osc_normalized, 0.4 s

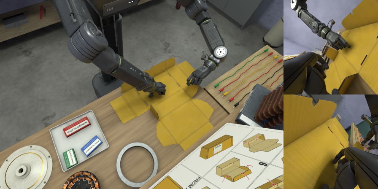R 488 -13 3, 17 0 -99, 5 100 0, 34, tips 13 8 92, 13 71 93, 5 37 62, -8 34 56, -18 33 50. L 573 150 66, 30 -40 -87, 18 91 -36, 32, tips 12 -9 91, 13 -71 93, 5 -37 62, -8 -34 55, -18 -33 50. Base. Camera 762 -368 778, -36 32 -88, 57 82 6

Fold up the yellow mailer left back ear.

[0.001, -0.003, -0.001, 0.000, 0.000, 0.000, 0.24, 0.000, 0.000, 0.000, 0.000, 0.000, 0.000, 0.000, 0.000, 0.000, 0.000, 0.000, 0.000, 0.000, 0.000, 0.000, 0.000, 0.169, -0.233, 0.000, 0.000, 0.000, 0.18, -0.005, 0.012, 0.007, 0.000, 0.000, 0.000, 0.000, 0.000, 0.000, 0.000, 0.000, 0.000, 0.000, 0.000, 0.000, 0.000, -0.002, -0.001]
